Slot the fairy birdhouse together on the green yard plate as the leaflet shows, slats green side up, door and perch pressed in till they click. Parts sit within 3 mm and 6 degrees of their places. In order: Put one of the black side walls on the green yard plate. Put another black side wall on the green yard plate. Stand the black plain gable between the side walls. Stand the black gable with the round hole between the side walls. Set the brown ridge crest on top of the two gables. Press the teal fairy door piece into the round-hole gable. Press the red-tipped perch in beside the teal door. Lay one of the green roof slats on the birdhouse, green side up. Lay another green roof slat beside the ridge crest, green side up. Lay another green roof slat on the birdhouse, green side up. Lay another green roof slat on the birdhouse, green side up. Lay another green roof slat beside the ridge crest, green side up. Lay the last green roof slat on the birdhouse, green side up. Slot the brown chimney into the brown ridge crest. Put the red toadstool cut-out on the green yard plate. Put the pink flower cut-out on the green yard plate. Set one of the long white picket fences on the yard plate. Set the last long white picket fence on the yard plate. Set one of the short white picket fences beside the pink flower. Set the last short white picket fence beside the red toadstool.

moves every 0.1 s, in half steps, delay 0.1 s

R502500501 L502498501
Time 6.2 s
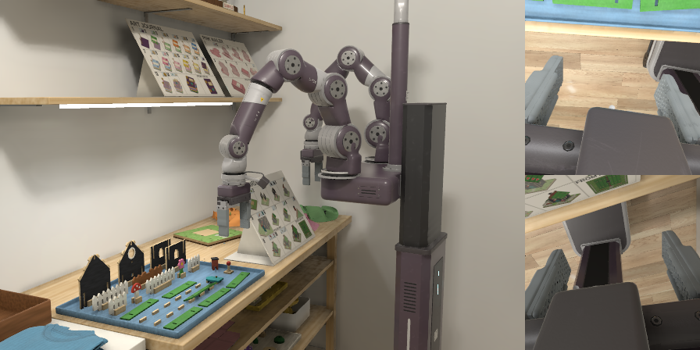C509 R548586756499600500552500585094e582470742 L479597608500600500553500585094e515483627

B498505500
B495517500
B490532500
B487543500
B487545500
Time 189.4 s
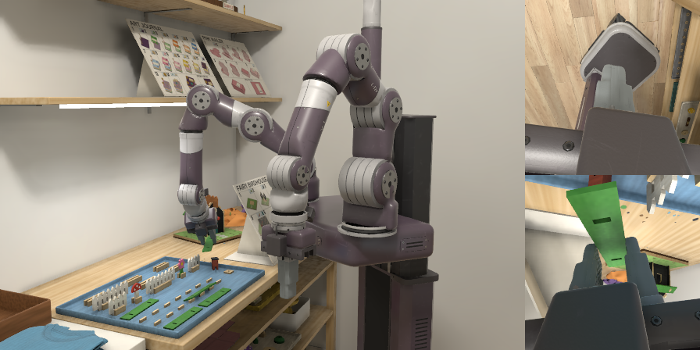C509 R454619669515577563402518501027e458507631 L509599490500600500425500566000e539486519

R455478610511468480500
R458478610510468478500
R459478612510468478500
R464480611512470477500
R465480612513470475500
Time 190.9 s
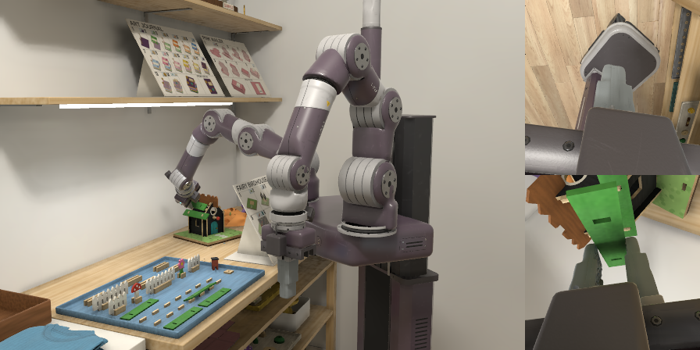C509 R432604757504552585450575456027e467525675 L509599490500600500425500566000e539486519

R517500572506492492500
R519510550505494496500
R514510525
hold
R503498500
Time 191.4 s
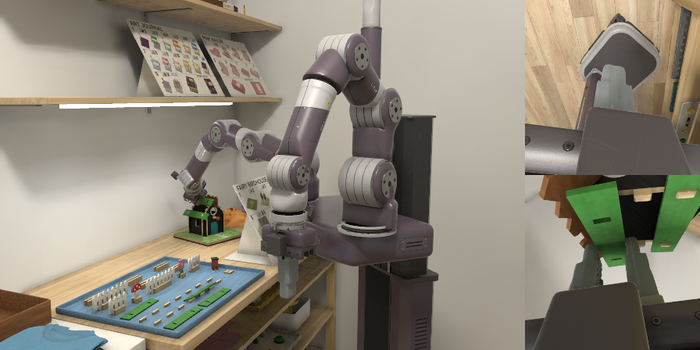C509 R435605774502549587459580456027e471534683 L509599490500600500425500566000e539486519

hold
hold
R503498497499502498500
R505500496
R503502497499502498500
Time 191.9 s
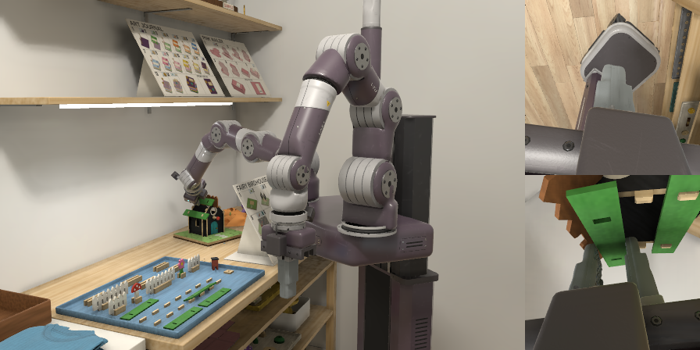C509 R436605774502549587459580456027e471534683 L509599490500600500425500566000e539486519

R506504500
R507502502
R505502503
R505502503
R505502503
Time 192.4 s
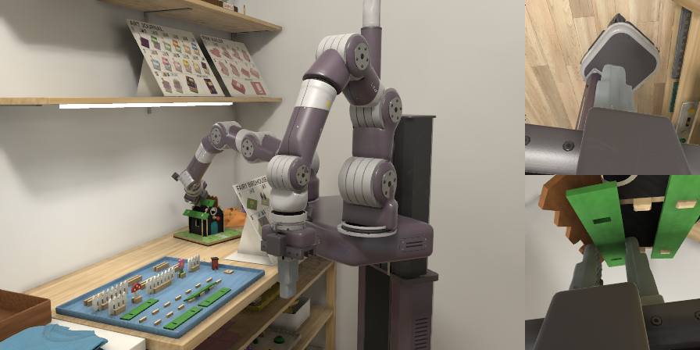C509 R436606775503549587459580456027e471535683 L509599490500600500425500566000e539486519

R504502502
R504502502
hold
hold
R503498497
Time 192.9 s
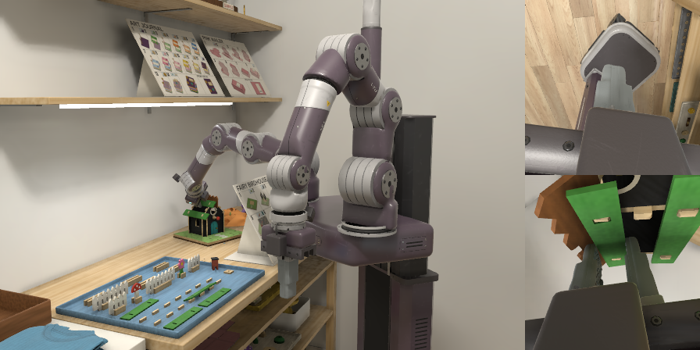C509 R437608776503549587459580456027e471536684 L509599490500600500425500566000e539486519

hold
hold
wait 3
R503496497
hold
hold
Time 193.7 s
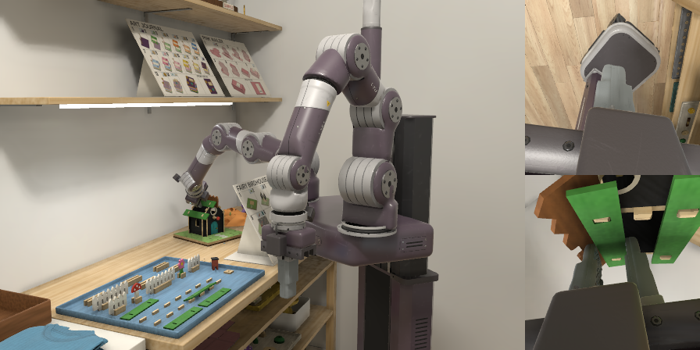C509 R437608775503549587459580456027e472536684 L509599490500600500425500566000e539486519

hold
R502498499500500500510
R500498497500500500505
hold
hold
hold
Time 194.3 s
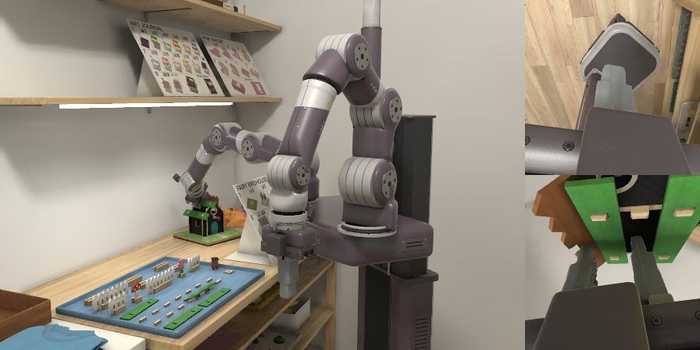C509 R437608775503549587459580456037e471536684 L509599490500600500425500566000e539486519

hold
hold
hold
hold
R502494496
R498490489
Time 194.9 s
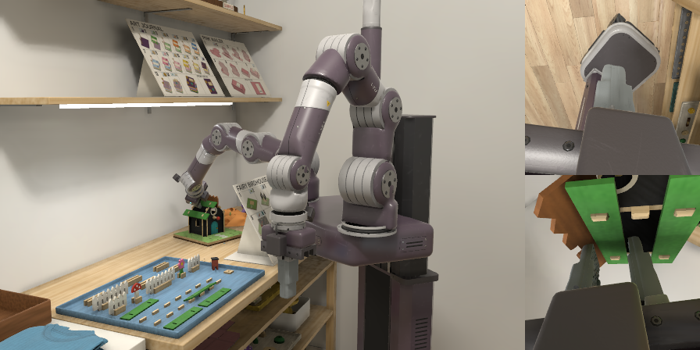C509 R437608775503549587459580456032e471536684 L509599490500600500425500566000e539486519

R496482471498500501500
R494480450495502504500
R494486423492504509500
R496500400488508513500
R497508386483510517500
